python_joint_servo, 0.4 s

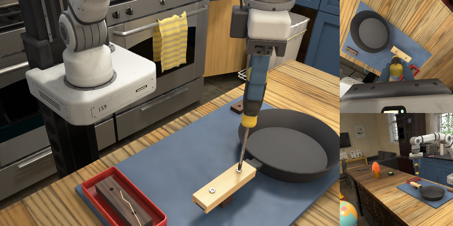R joints 9 34 57 0 88 -43, 682 -99 248, 1 0 -100, 57 -82 1, 31. Torso joints 487. Camera 896 -503 508, -57 59 -58, 72 70 0
arm.servo_j([0.157, 0.600, 1.003, -0.004, 1.531, -0.759])
arm.gripper.move(0.031)
torso.move(0.487)

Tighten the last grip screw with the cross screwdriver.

arm.servo_j([0.154, 0.599, 1.004, -0.002, 1.535, -1.741])
arm.gripper.move(0.022)
